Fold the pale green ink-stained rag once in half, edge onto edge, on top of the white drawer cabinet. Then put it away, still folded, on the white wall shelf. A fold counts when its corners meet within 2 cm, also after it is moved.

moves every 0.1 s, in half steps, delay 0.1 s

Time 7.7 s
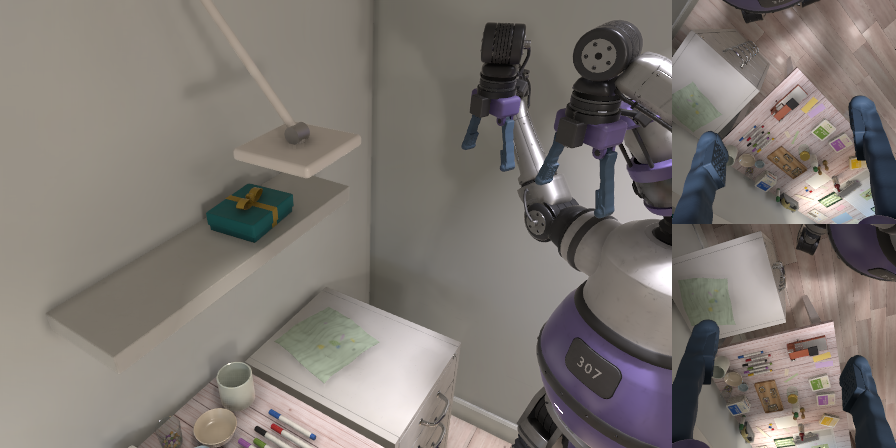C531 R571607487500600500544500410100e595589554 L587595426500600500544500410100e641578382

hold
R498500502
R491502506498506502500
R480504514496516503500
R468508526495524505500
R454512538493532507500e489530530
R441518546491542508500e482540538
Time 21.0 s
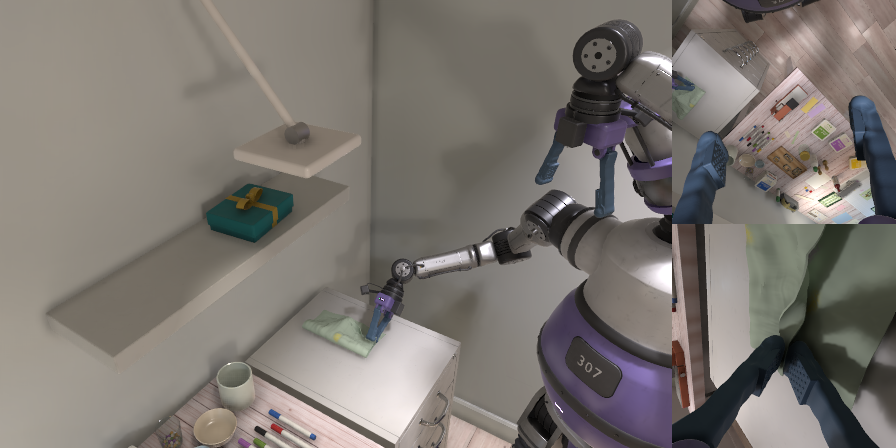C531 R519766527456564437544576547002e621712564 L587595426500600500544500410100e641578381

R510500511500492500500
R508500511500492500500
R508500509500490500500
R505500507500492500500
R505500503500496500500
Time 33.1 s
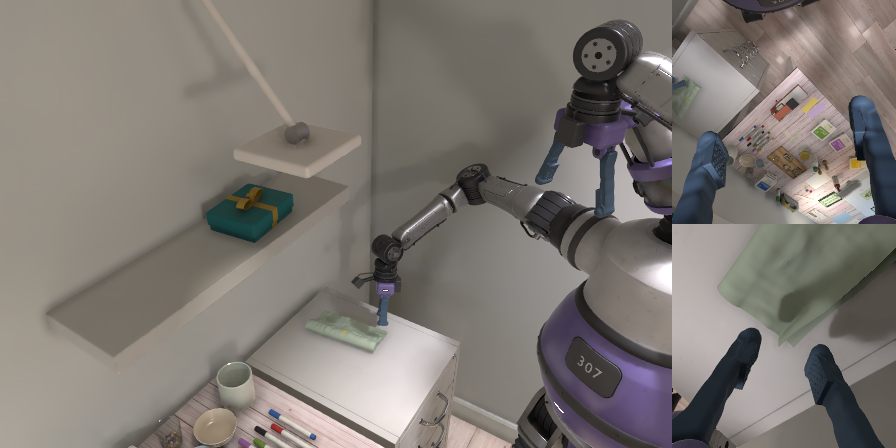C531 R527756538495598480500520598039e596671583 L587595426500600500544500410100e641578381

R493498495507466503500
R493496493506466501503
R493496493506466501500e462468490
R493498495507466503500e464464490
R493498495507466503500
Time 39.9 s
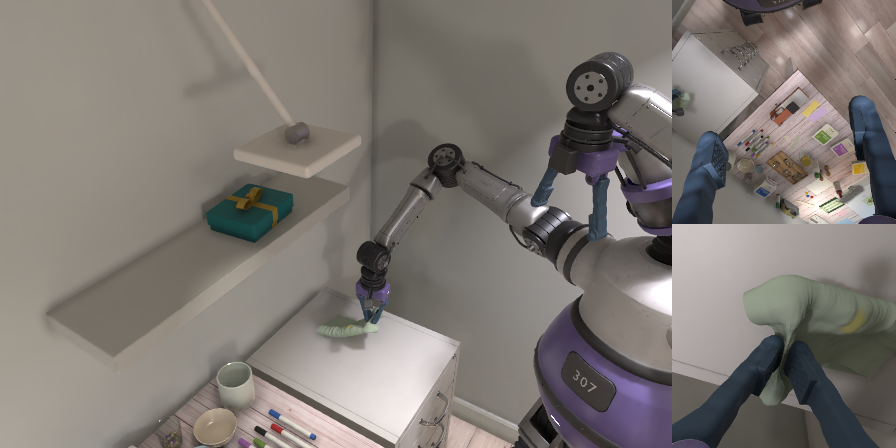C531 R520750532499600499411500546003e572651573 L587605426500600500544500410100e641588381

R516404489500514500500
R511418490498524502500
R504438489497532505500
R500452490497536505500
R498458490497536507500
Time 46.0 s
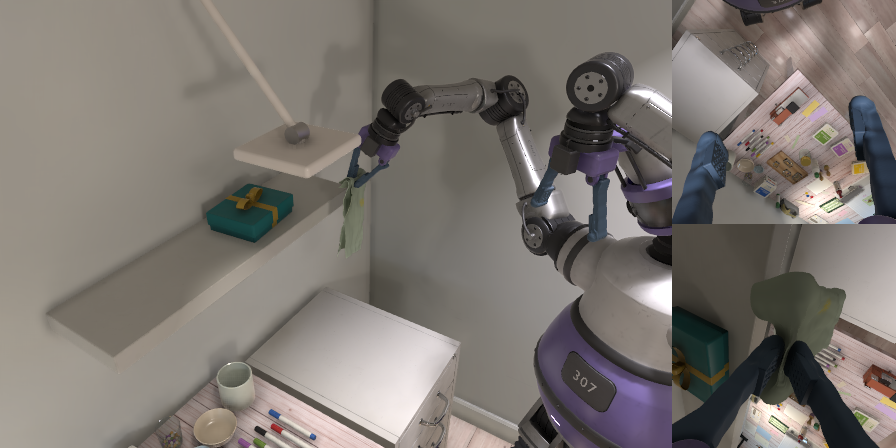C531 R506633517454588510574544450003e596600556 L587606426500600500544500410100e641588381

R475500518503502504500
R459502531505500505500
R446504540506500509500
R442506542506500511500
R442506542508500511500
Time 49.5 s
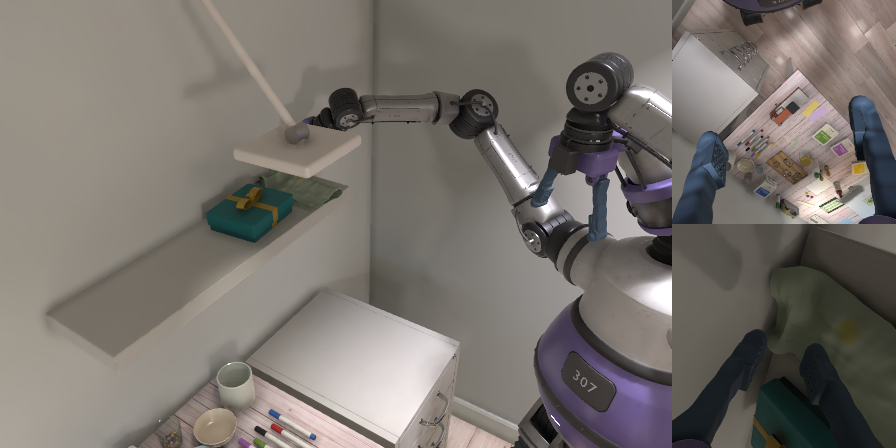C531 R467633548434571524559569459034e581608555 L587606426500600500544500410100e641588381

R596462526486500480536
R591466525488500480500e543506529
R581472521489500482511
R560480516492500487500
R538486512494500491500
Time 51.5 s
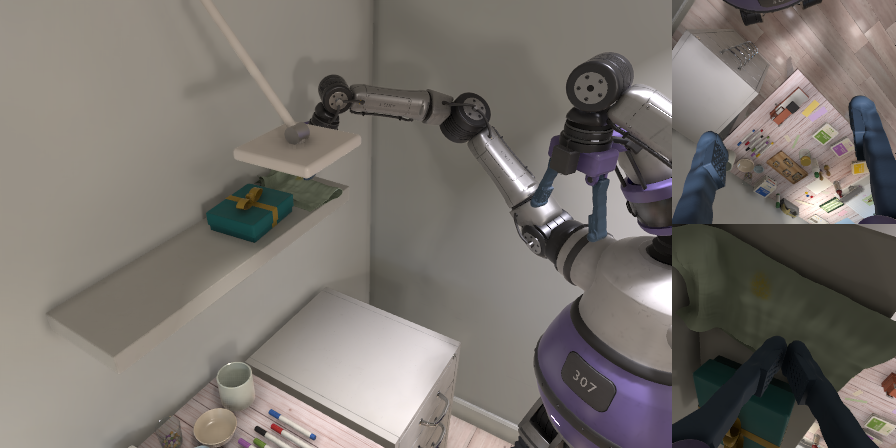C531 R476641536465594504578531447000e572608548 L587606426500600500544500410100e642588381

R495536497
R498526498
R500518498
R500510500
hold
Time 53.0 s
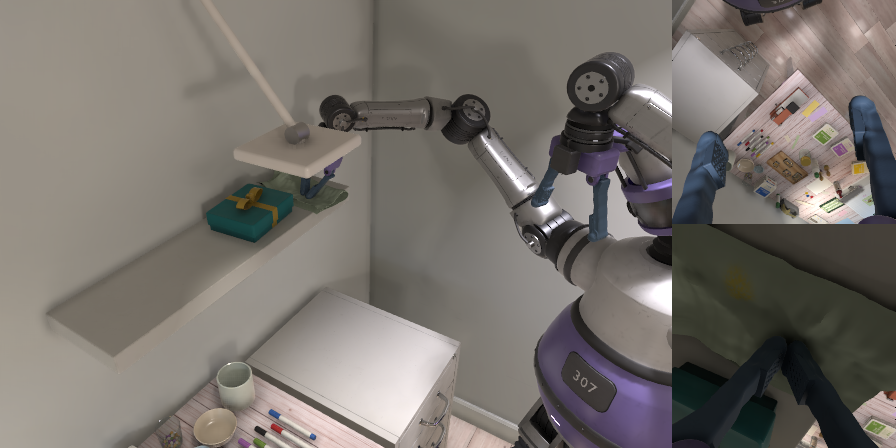C531 R478649532464593503578531446000e574610552 L587606426500600500544500410100e641588381

hold
R506504497
R509504494
hold
R502504500
hold
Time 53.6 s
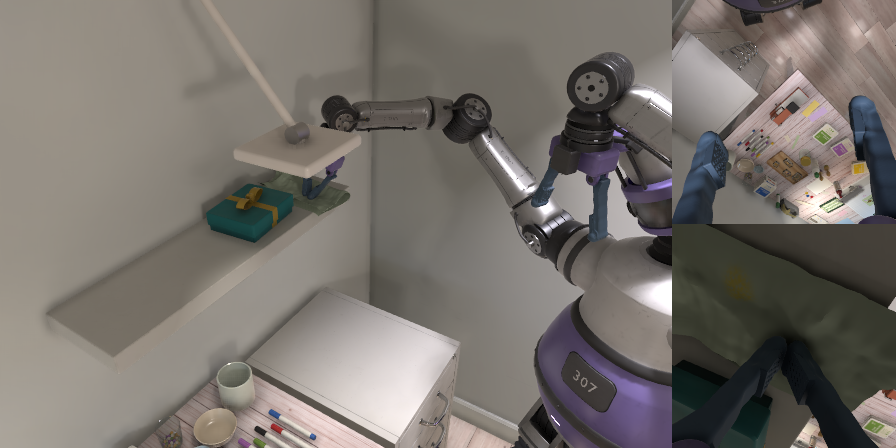C531 R479649531464593503578531446000e575610552 L587606426500600500544500410100e641588381

hold
R500490500
R498474500
R487458508503500504500
R473452521508500511500
R451464535514500520500
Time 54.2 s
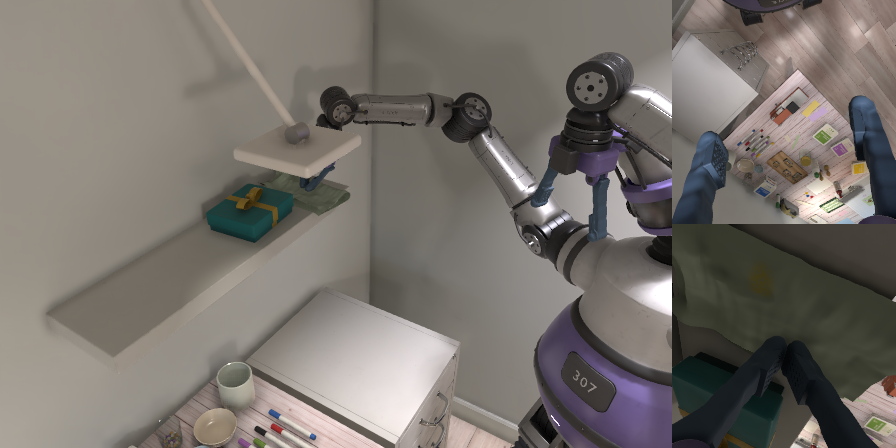C531 R477643533463593504578534447000e574609550 L587606426500600500544500410100e641588381

R435478547518500525500
R433486550519500527500
R441486544516500526500
R455488534514500520500
R471492521508500513500
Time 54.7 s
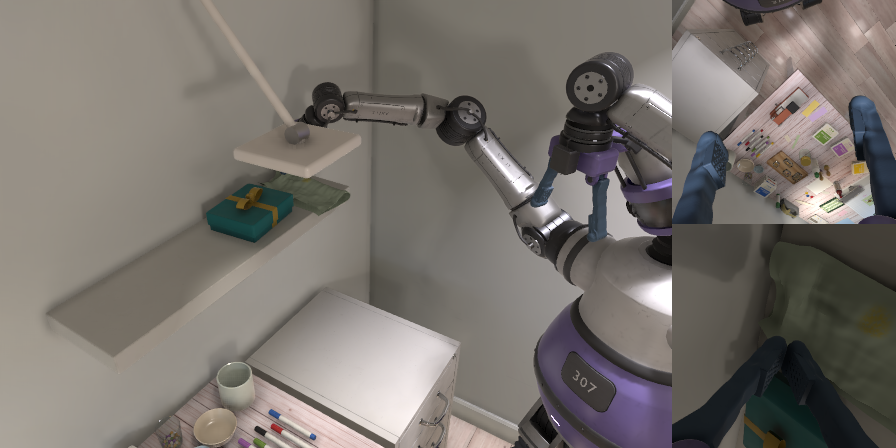C531 R461637544444581517568557454000e570609546 L587606426500600500544500410100e641588381

R486496511
hold
R500500500500500502500
hold
hold
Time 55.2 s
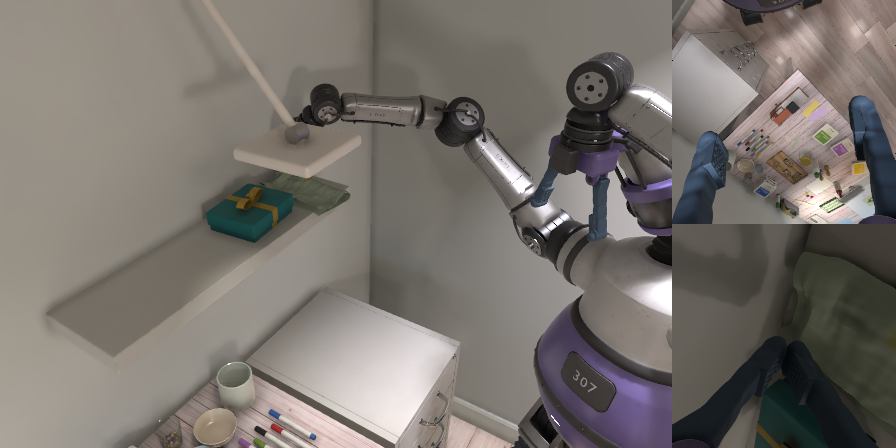C531 R459636546440578519565561455000e569610546 L587606426500600500544500410100e641588381

R489508498
R481514497
R473520496
R471522497
R471522497
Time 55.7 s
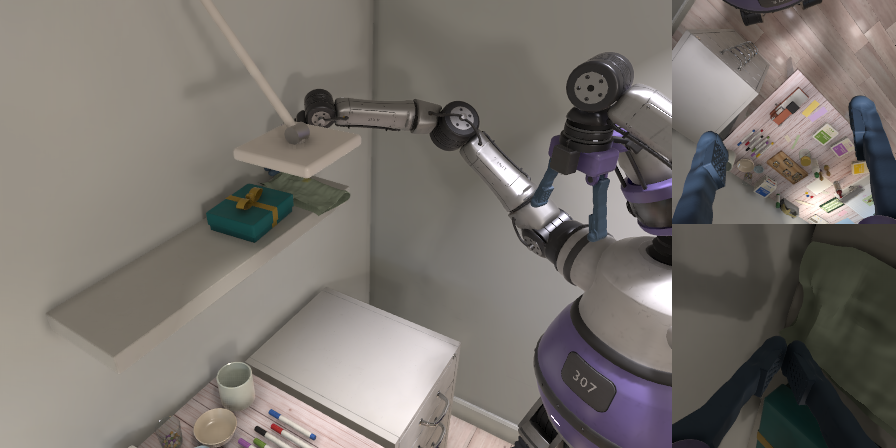C531 R454640546440578519565561455000e566611544 L587606426500600500544500410100e641588381

R475522496
R483522497
R492522499
R498520500
R502518500
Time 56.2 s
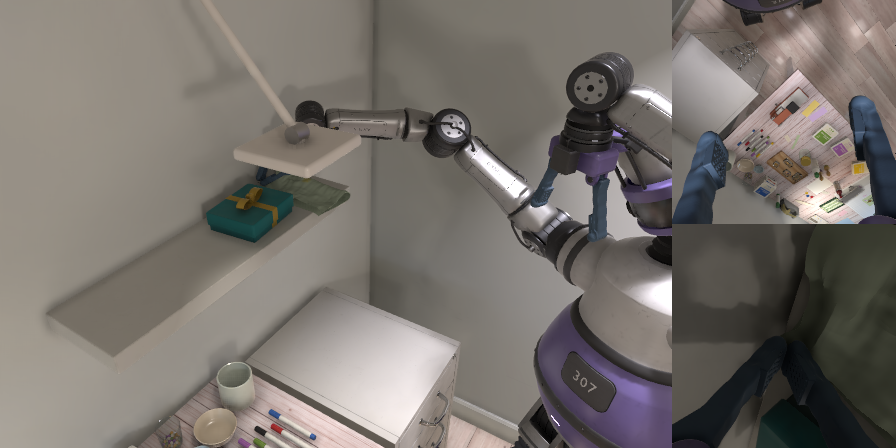C531 R449646545440578519565561455000e561614541 L587606426500600500544500410100e641588381

R504514497
R502512498
R500508500
hold
hold
R504492499
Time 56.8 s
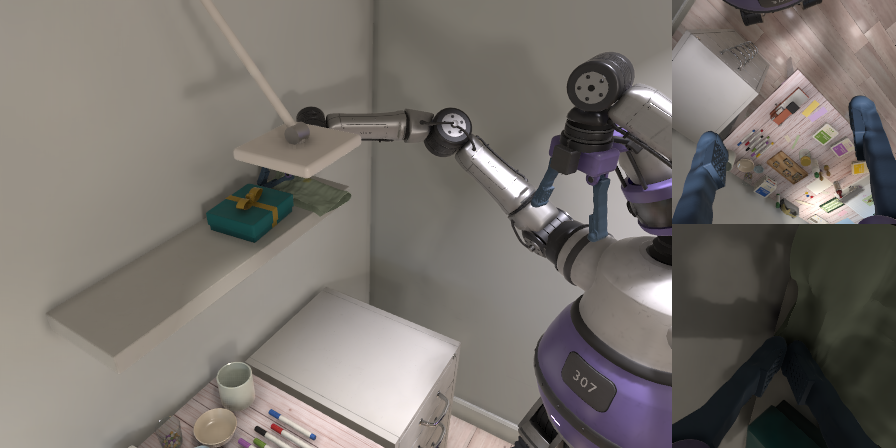C531 R450649545440577519565562455000e562615542 L587606426500600500544500410100e641588381

R508476497500500500510
R513460494500500500506e508492501
R523450494500500498519
R545448503499500496500
R569450511497500496529
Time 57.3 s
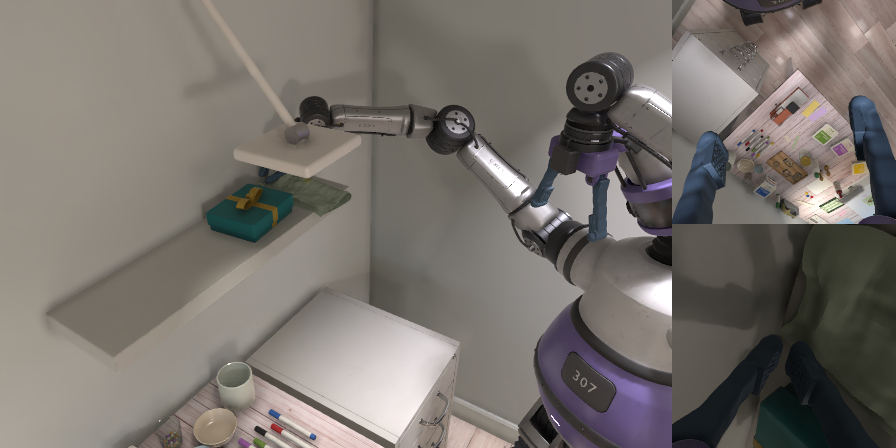C531 R453641544440578519565561455010e564612542 L587606426500600500544500410100e641588381

R584454518495500495500
R591454521495500493535
R591456521497500492500
R590458519497500492526
R590458519497500492500
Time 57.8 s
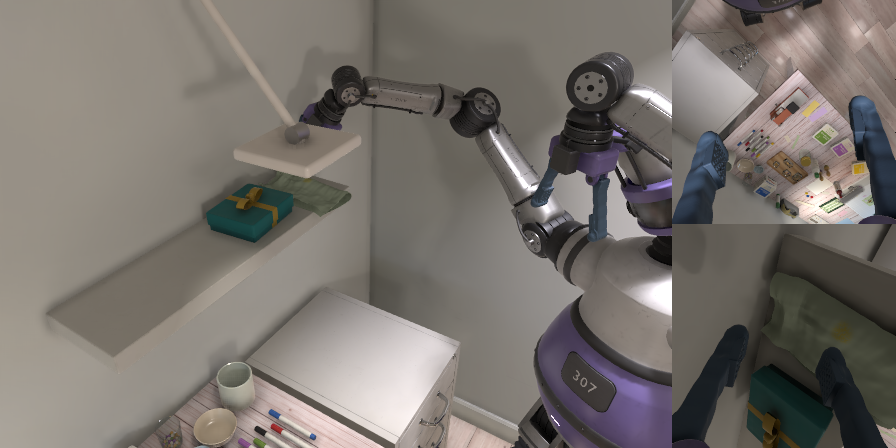C531 R475628548444581517568557454058e582606554 L587606426500600500544500410100e641588381

R590458519495500493521e556500533
R582460519495500493500e547502529
R570466517497500492508
R551476512
R534484507499502496500
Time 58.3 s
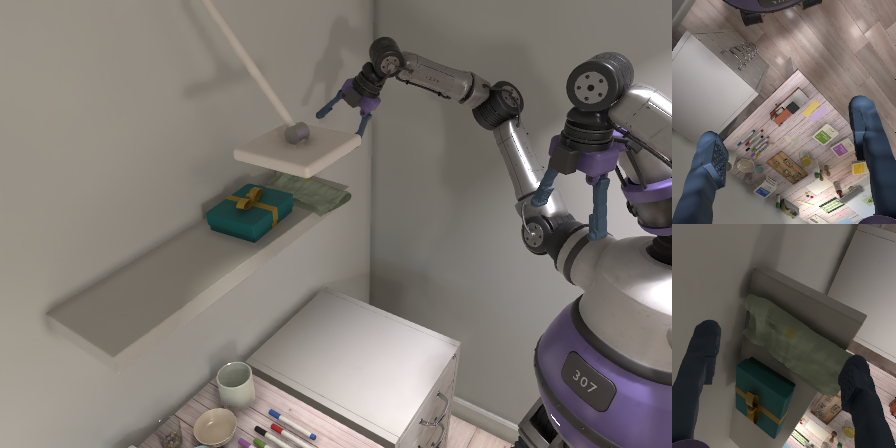C531 R498617553448584513571551452100e597606562 L587606426500600500544500410100e641588381

R515492504
R504498501
hold
hold
R504504487500500502500
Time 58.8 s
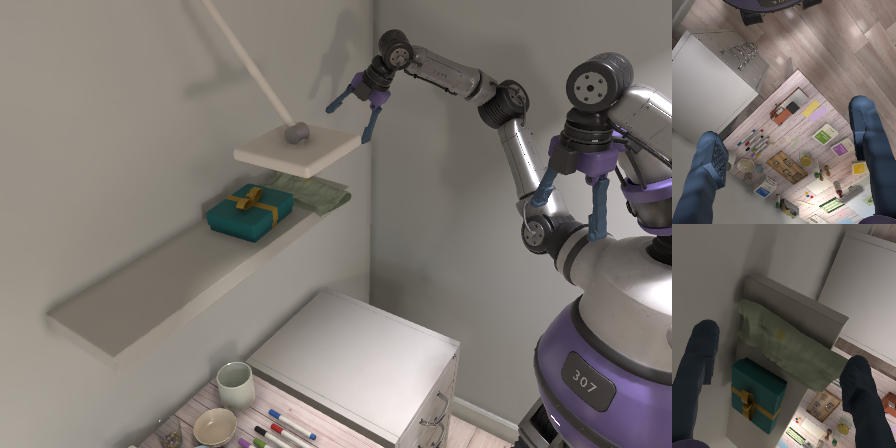C531 R503614554450585513572550451100e600605563 L587606426500600500544500410100e641588381

R509510470503500506500
R516516449506500509500
R523522431508500511500e526500508
R529526418510500512500e516510513
R531528410511498514500e513504506
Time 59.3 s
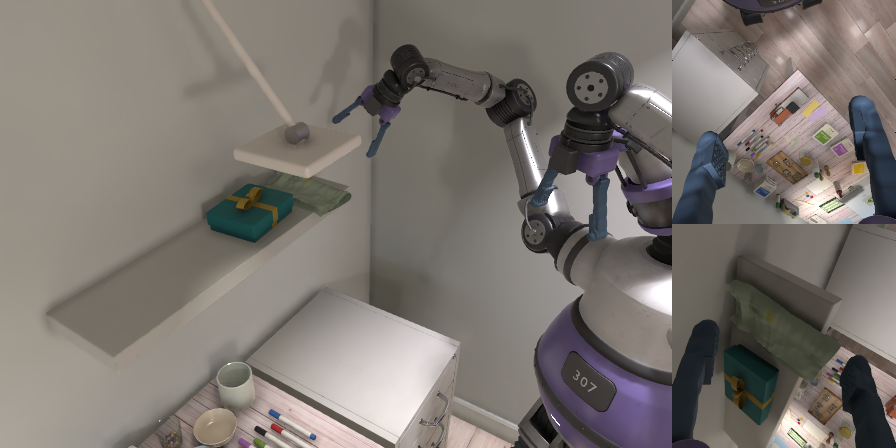C531 R507619541443580518567558454100e604605564 L587606426500600500544500410100e641588381

R528528414509498515500e504500501
R526524425508500513500e494500499
R519518444506500509500
R512512463
R505504483500500502500
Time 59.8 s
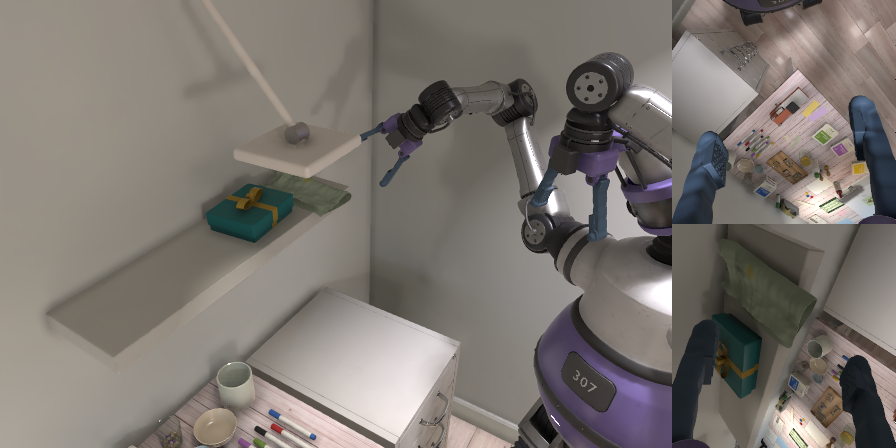C531 R514625522434571524560569459100e605605564 L587606426500600500544500410100e641588381

R501502496
hold
hold
hold
hold
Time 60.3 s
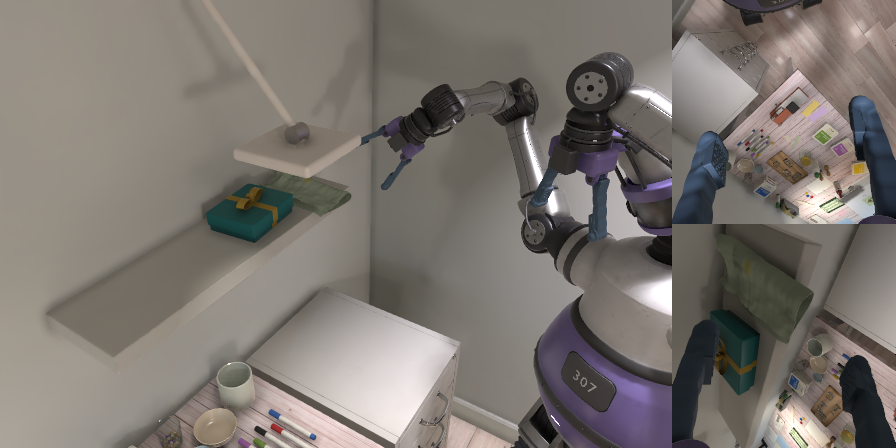C531 R514625520434571524559569459100e605604563 L587606426500600500544500410100e641588381

hold
hold
hold
hold
hold
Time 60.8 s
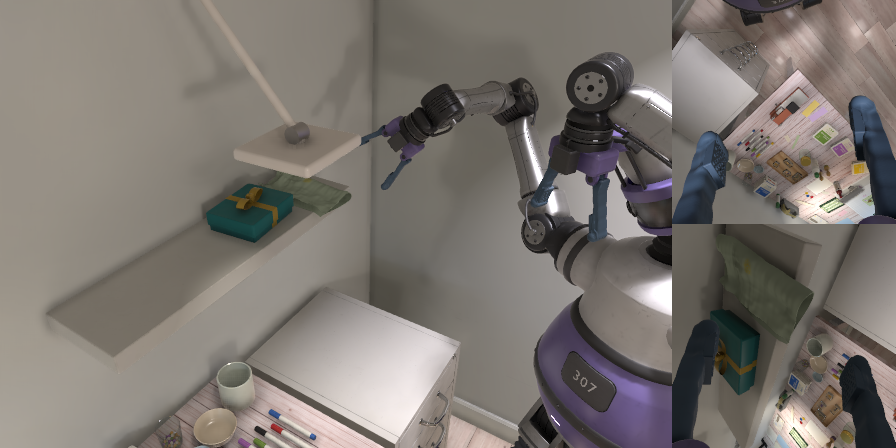C531 R514625520434571524559569459100e605604563 L587606426500600500544500410100e641588381

done
